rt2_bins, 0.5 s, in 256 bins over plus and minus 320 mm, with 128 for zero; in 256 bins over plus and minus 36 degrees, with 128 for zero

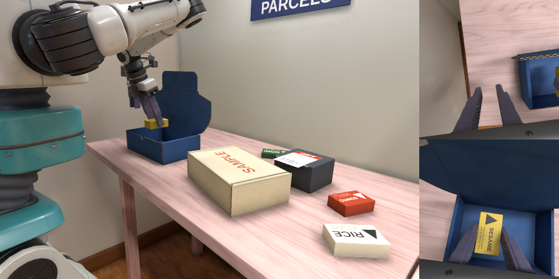R 476 3 911, 35 -8 -93, -22 -98 0, 45. L 536 189 952, 0 0 -100, -21 -98 0, 30. Base. Camera -207 -701 1110, 80 54 -27, 56 -83 1

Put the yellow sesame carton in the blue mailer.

0 129 131 96 128 128 128 168 128 128 128 128 128 128 195 128 128 128
